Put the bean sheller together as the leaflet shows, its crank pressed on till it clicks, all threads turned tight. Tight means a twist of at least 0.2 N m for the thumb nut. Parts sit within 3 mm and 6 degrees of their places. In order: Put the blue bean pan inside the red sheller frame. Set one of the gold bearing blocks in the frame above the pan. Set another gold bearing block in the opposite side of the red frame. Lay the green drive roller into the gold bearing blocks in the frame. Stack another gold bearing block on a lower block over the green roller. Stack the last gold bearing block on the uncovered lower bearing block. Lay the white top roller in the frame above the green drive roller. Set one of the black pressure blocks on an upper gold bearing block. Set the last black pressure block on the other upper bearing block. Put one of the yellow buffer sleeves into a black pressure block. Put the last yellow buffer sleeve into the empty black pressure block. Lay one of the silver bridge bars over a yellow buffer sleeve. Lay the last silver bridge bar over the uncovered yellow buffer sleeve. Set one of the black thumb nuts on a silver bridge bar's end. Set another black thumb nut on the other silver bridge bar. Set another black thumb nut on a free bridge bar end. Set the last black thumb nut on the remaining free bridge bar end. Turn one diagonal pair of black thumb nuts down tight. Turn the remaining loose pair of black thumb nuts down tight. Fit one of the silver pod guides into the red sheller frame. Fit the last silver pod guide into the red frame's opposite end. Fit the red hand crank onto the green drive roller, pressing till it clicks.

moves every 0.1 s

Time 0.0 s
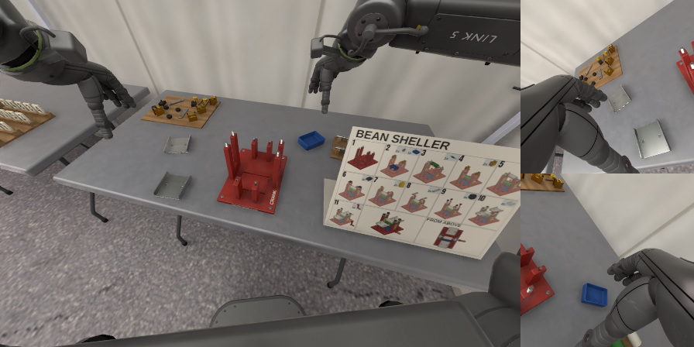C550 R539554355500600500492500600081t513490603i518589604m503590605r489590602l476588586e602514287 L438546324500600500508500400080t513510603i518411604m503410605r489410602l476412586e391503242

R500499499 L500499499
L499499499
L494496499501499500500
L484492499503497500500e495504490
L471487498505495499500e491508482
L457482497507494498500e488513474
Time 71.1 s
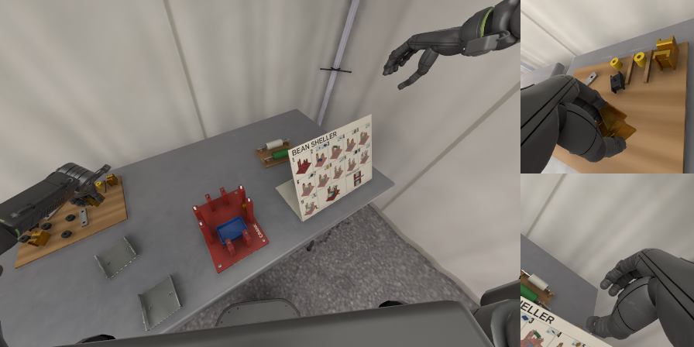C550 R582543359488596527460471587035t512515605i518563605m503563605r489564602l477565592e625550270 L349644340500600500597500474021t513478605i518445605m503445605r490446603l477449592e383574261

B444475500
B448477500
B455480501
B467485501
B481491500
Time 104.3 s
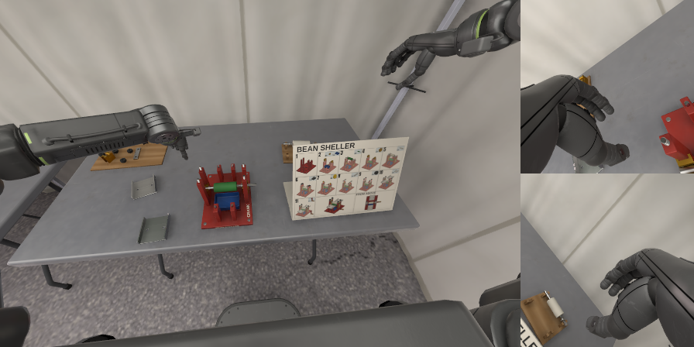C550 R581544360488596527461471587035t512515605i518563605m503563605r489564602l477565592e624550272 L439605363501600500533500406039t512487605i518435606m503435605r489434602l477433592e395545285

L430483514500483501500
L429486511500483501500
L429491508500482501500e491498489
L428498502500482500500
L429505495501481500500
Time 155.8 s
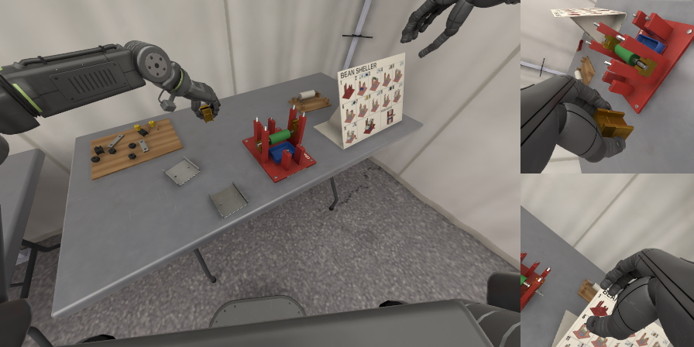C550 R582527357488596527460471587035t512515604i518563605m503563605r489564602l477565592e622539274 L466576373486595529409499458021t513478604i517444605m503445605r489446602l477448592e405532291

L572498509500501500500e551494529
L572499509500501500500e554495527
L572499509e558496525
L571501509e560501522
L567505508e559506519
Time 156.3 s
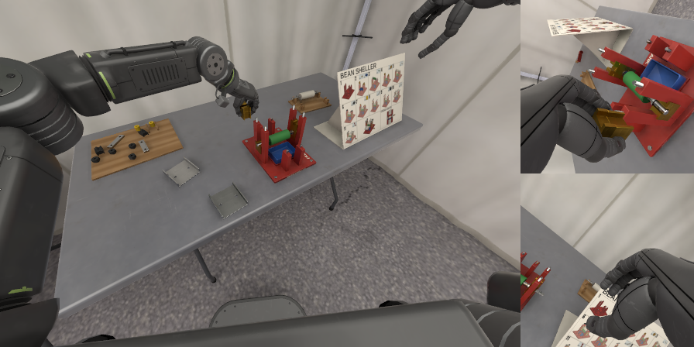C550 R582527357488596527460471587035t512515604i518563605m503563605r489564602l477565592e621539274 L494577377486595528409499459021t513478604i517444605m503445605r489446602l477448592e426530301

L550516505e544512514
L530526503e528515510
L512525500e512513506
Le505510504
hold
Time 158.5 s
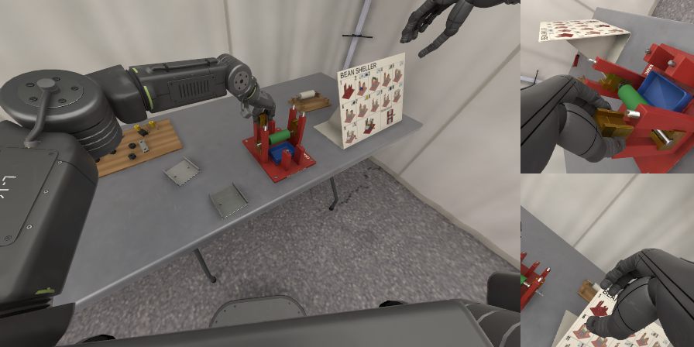C550 R582527357488596527460471587035t512515604i518563605m503563605r489564602l477565592e621539274 L505585378487595529409500458021t513478604i517444605m503445605r489446602l477448592e437535305

L499499497
L499503498
L499508499e503502501
L499515499
L499520499
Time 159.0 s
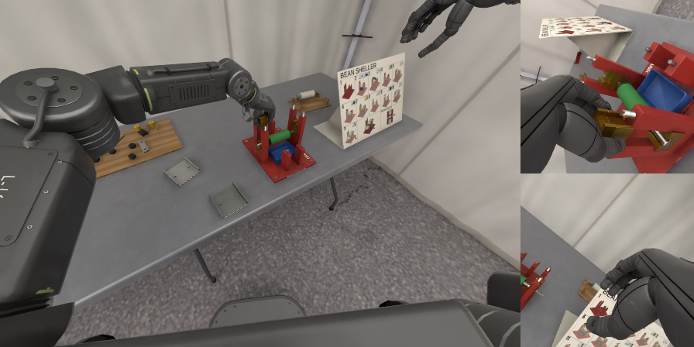C550 R582527357488596527460471587035t512515604i518563605m503563605r489564602l477565592e621539274 L505586378487595529410501456021t513478604i517444605m503445605r489446602l477448592e436535305

L500525498t499487497m501503500r501503499l500501499
L500527498502500501500
L500521497508500504500
L500513496514500508500
L501505494519500511500e502490498
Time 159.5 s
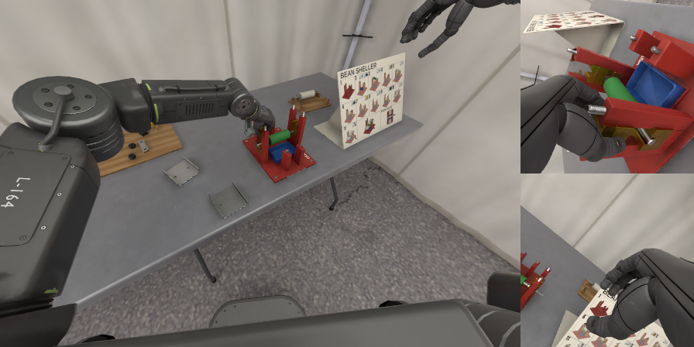C550 R582527357488596527460471587035t512515604i518563605m503563605r489564602l477565592e621539273 L505596378484592535410501456021t513478605i518444605m504445606r490446602l477448591e437537305

L501502494521500513500e501498500
L501501495522500513500e500505501
L501501495523500513500m500504498l502500500
L501500495523500512500
L501500496523501512500
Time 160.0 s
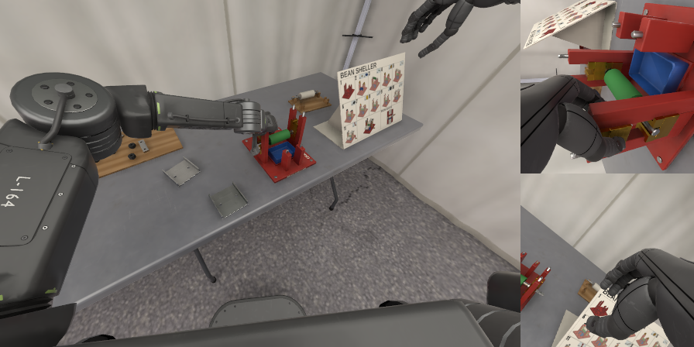C550 R582527357488596527460471587035t512515604i518563605m503563605r489564602l477565592e621539274 L505597377469574559410498456021t512478605i518444605m504445606r490445602l478448591e437537305

L501501496523501513500
L501501496523500513500t500486496l499499500
L501502496523500513500e506522504
L501503497523500513500e507525504
L501505497523500513500e506534504
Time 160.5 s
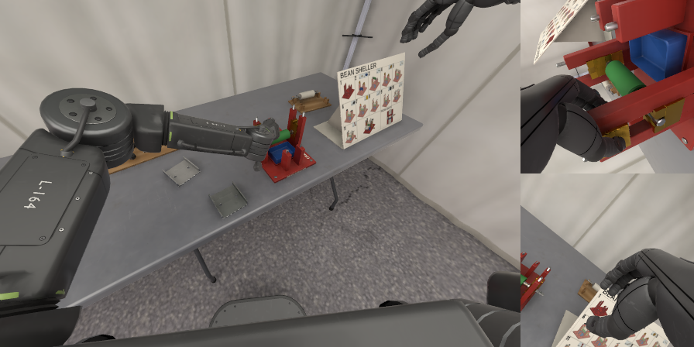C550 R581527357488596527460471587035t512515604i518563605m503563605r489564602l477565592e621539274 L505598377459546579411496456021t513478605i518444605m504445606r490447602l477447591e439543306

L500507497522500512500e506533503
L500514497518500510500e504538501
L500521498512500507500e505538500
L500523498507500504500
L499520498
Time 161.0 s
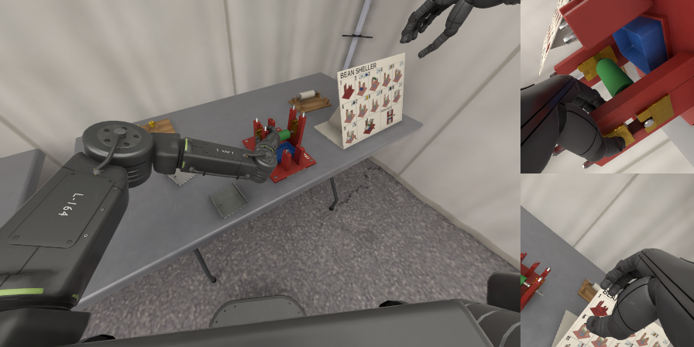C550 R582527357488596527460471587035t512515604i518563605m503563605r489564602l477565592e621539274 L505602377455523586411495455021t513478604i518444605m504444606r490448602l477447591e441557307

L499512498
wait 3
Lt501487496m500505498
hold
Lt501493498i500504499m500502499r500501500
Lt500499500i500499500m500499500r500499500
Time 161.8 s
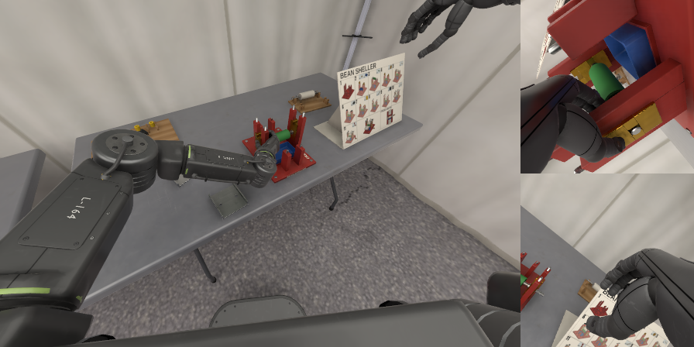C550 R582527357488596527460471587035t512515604i518563605m503563605r489564602l477565592e621539274 L505606377455521587411495455021t512478604i517444605m504445605r490447602l477447591e441560307

Lt500501500l500499500
Lt500501500i500498500m500498500r500498500l500498500
Lt500502500i500498500m500498500r500498500l500497500
Lt500502500i500497500m500497500r500497500l500496500
Lt500505500i500495500m500494500r500492500l500490500
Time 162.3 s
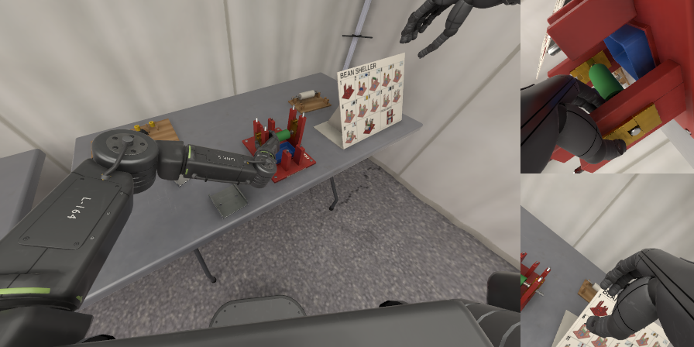C550 R581527357488596527460471587035t512515604i518563605m503563605r489564602l477565592e621539274 L505606377455521587411495455028t512481604i517441605m504441606r490444602l477443591e441560307

hold
Lt501503500l500493500
hold
L500490497r500499500
L502472495
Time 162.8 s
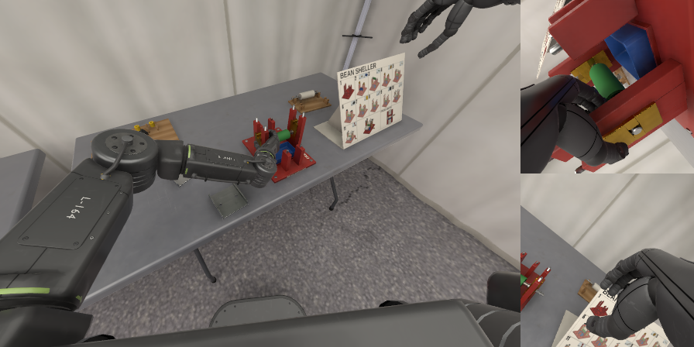C550 R581527357488596527460471587035t512515604i518563605m503563605r489564602l477565592e621539274 L505605377455521587411495455035t513485604i517437605m504437606r490437602l477435591e441559307

L503454492
Re499500502 L504443490e494464500
L504439489e494462499
L505438489e497461498
L503443491498496497500t500505500i500494500m500495500r500494500l500494500e500465497
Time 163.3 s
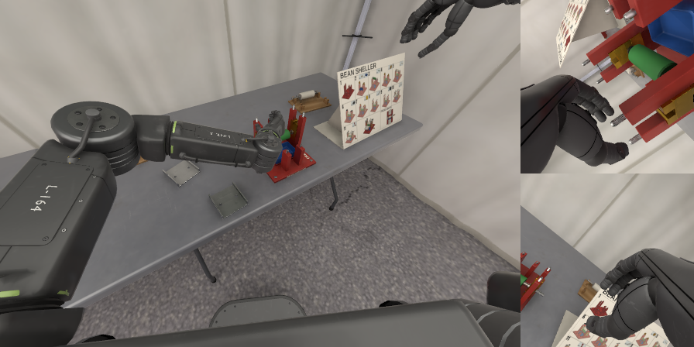C550 R582527357488596527460471587035t512515604i518563605m503563605r489564602l477565592e621539274 L507586374455521587411495455035t513485604i517437605m504437606r490437602l477435591e438547307

L501452495496491493500t500510500i500489500m500490500r500489500l501491501e505475498
L499464498493486489500e510484499
L497473501491483487500
L496481502490482486500l500498500
L495485503490481485500e516491500
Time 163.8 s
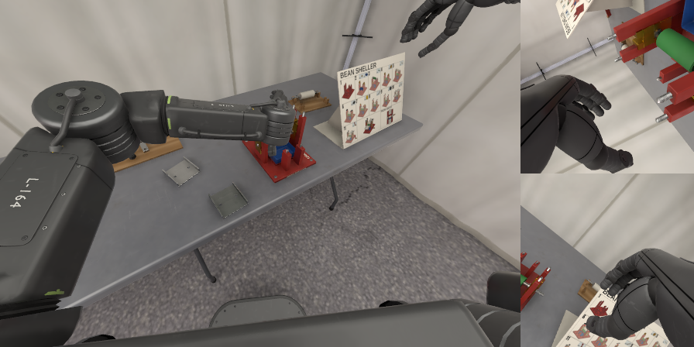C550 R582527357488596527460471587035t512515604i518563605m503563605r489564602l477565592e621539274 L506571373445535575420501440055t513494604i517426605m504427606r490426602l477426592e441539306

L494488504490481485500e518482498
L495489504490481485500e521475496
L494490504490481485500e521474495
L495489504490481485500e521476494
L494489504490481485500e519480494
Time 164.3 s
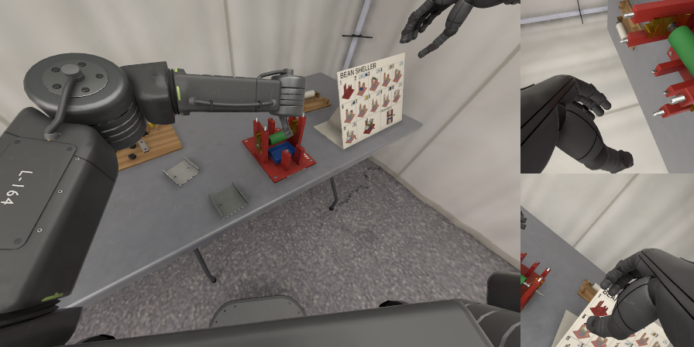C550 R581527357488596527460471587035t512515604i518563605m503563605r489564602l477565592e621539274 L504568375437559550441506419056t513495604i517426605m504427605r490426602l477426592e448531305

L494489504490481485500e515493497
L493490504491481484500e514498499
L492491505491481484500e513500499
L492492505492481484500e514496498
L492492505493481484500e514494497
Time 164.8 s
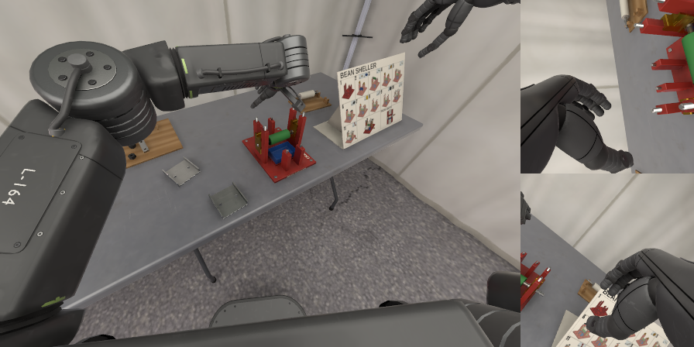C550 R581527357488596527460471587035t512515604i518563605m503563605r489564602l477565592e621539274 L502565376442577525466504406056t513495604i517426605m504427605r490426602l477426592e454528304

L492492505495481483500e513493497
L491493505496481483500e511494497
L490494505497481483500e508496497
L490495505498481483500e506497497
L490495504499481482500e504498499
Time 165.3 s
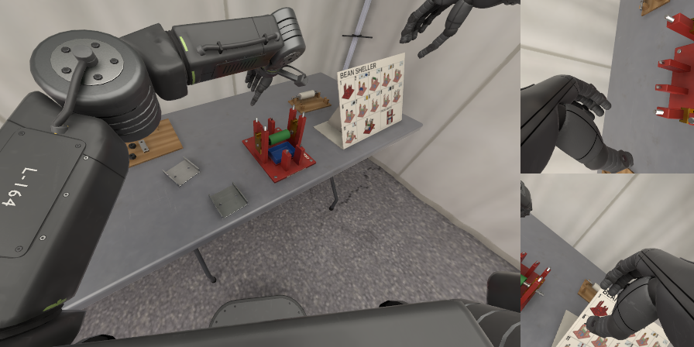C550 R581527357488596527460471587035t512515604i518563605m503563605r489564602l477565592e621539274 L499563378457590507492504400056t513495604i517426605m504427605r490426602l477426592e457525302

L489496504500481482500e501499500
L488497504501481482500e497501501
L488498504502481483500e496502501
L488499504502481483500e494502501
L489499504503481483500
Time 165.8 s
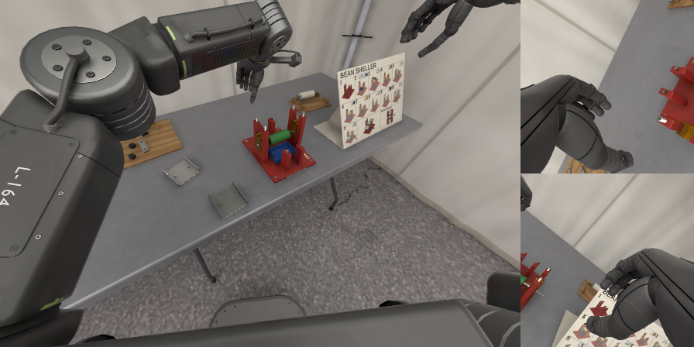C550 R581527357488596527460471587035t512515604i518563605m503563605r489564602l477565592e621539274 L496563380480598499519503402056t513495604i517426605m504427605r490426602l477426592e456525302

L488499504503481483500
L488499503503481483500
L490499502502484485500
L493499501
L497499500501495495500
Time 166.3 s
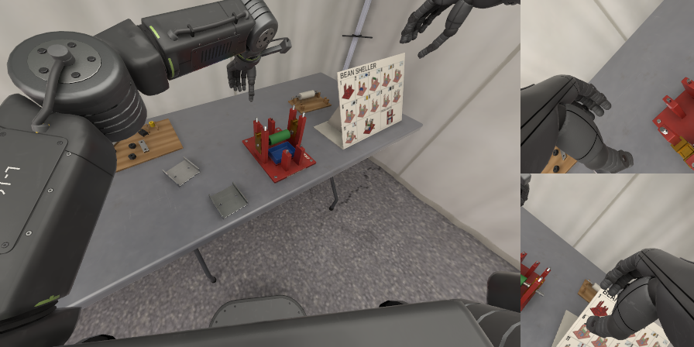C550 R581527357488596527460471587035t512515604i518563605m503563605r489564602l477565592e621539274 L493563382499600500541500409056t513495604i517426605m504427605r490426602l477426592e452526303

hold
hold
hold
hold
B503498500
B509493500
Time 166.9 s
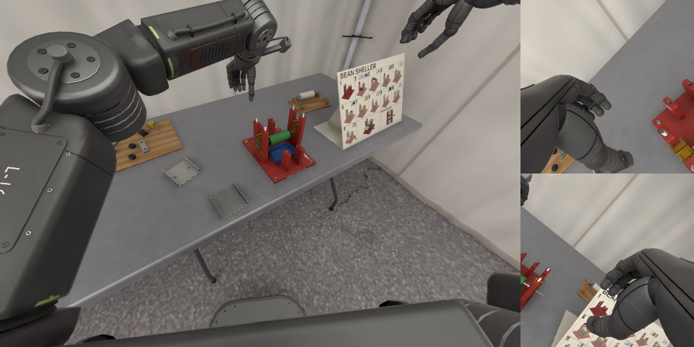C550 R582527357488596527460471587035t512515604i518563605m503563605r489564602l477565592e621539274 L493563382500600500541500409056t513495604i517426605m504427605r490426602l477426592e452526303

B516488500
B522483500
B528478500
B534473500
B539470500
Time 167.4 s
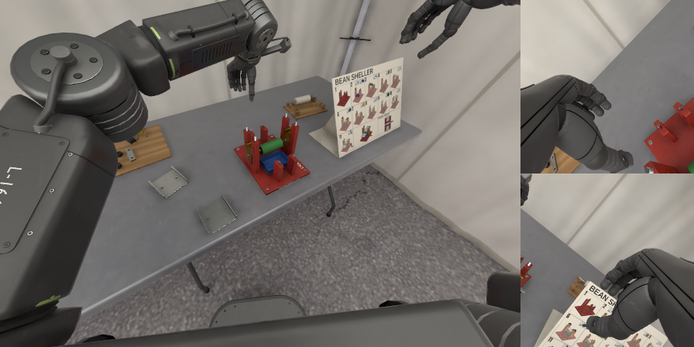C550 R582527358488596527460471587035t512515604i518563605m503563605r489564602l477565592e620539272 L493563382500600500541500409056t513495604i517426605m504427605r490426602l477426592e451526301

B543466500
B548463500
B552460501
B555457500
B557455500
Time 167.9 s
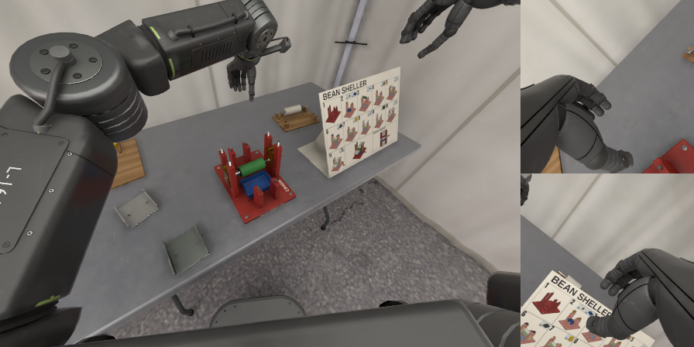C550 R582527358488596527460471587035t512515604i518563605m503563605r489564602l477565592e619539271 L493563382500600500541500409056t513495604i517426605m504427605r490426602l477426592e450526300

B559454500
L499499498 B560454501
B560454500
B559454500
B558455500
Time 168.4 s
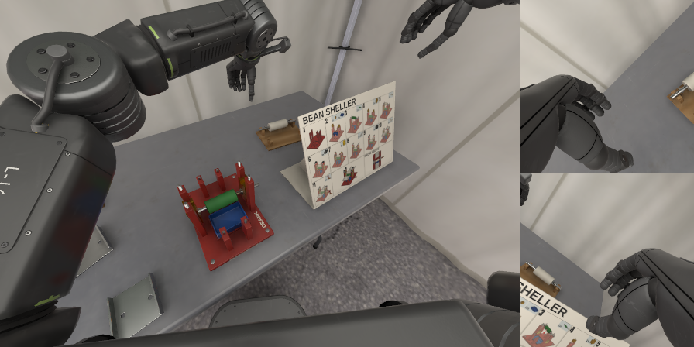C550 R581527357488596527460471587035t512515604i518563605m503563605r489564602l477565592e619539270 L493563382500600500541500409056t513495604i517426605m504427605r490426602l477426592e449526300

B556456501
B553459500
B549461500
B545464500
B541468500
